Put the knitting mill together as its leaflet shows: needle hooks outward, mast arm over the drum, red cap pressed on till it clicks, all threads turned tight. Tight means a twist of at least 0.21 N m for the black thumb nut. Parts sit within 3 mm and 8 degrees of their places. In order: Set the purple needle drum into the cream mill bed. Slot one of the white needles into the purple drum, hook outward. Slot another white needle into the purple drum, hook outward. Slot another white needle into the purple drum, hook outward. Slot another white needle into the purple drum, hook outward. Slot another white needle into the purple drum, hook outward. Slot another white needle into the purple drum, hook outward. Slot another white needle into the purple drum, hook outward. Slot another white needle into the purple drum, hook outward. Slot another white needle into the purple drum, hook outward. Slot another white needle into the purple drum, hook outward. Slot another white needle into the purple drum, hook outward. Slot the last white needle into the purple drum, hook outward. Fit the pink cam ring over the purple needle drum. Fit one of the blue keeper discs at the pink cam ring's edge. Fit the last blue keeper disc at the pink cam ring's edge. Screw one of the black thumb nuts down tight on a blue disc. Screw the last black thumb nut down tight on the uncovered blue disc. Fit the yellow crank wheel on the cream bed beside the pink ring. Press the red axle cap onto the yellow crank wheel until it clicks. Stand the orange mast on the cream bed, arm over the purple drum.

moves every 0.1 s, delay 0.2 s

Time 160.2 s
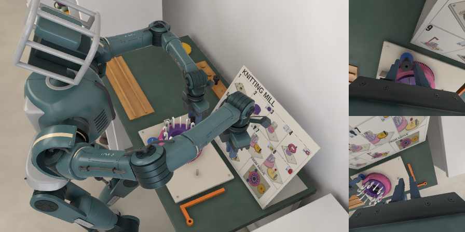C548 R547734421499600500530500405014e490679371 L522772487500600500562500422037e488716554

L499500500500443500500
L500500500500447500500
L500500500500466500500
hold
L500500500500498500500
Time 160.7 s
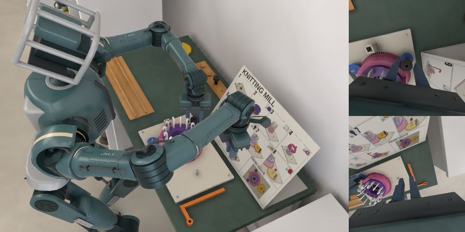C548 R547734421499600500530500405014e490679371 L522772487500600500600500507037e488717554

L500500500500500500463
hold
hold
hold
L500500500500504500500
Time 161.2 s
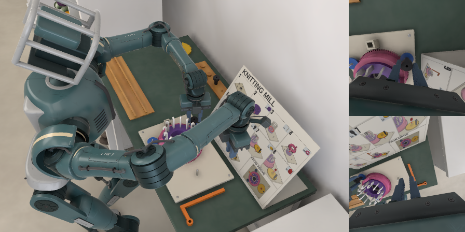C548 R547734421499600500530500405014e490679371 L522772487500600500599500512029e488717554

L500500500500523500500
L500500500500544500500
L501500500500554500500e501495499
L501500500500556500500
L501500500500557500500
